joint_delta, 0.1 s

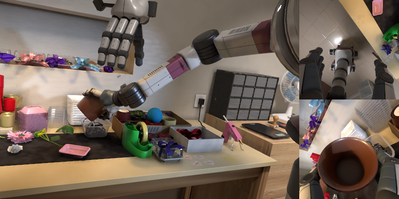R joints 81 41 57 75 1 52 83, 738 -425 160, 85 -37 -37, -52 -50 -69, 99, tips 0 -61 145, 23 58 146, 0 56 147, -23 54 146. L joints 123 2 68 88 124 74 -15, 456 -67 383, 0 0 -100, 0 -100 0, 126, tips 0 76 145, 23 -74 147, 0 -74 147, -23 -74 147. Torso joints 279. Camera 213 461 413, 31 -93 -20, -93 -34 14

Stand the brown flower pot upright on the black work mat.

R523456451531581607365485t500517501i500489501m500489501r500490500 L500500500501500499501500
